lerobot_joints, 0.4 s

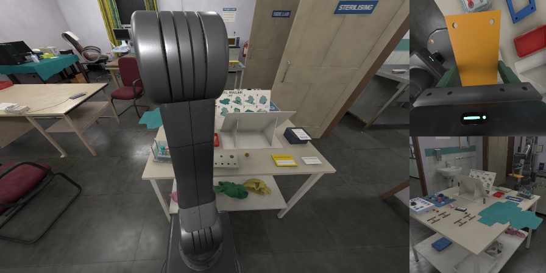R joints -10 14 97 0 69 -56, 439 2 232, 0 0 -100, 91 -41 0, 85. Torso joints 443. Base. Head -4 40. Camera -84 -5 674, 76 -5 -64, -7 -100 0
{"j1.pos": -10.1, "j2.pos": 13.9, "j3.pos": 97.4, "j4.pos": -0.2, "j5.pos": 68.6, "j6.pos": -55.5, "grip.pos": 77, "t1.pos": 442.9, "forward.pos": 0.0, "left.pos": 0.0, "turn_left.pos": 0.0, "pan.pos": -4.0, "tilt.pos": 40.1}

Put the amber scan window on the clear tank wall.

{"j1.pos": -10.1, "j2.pos": 13.9, "j3.pos": 97.3, "j4.pos": -0.2, "j5.pos": 68.7, "j6.pos": -55.6, "grip.pos": 68, "t1.pos": 442.9, "forward.pos": 7.5, "left.pos": 44.0, "turn_left.pos": -0.8, "pan.pos": -3.9, "tilt.pos": 40.1}
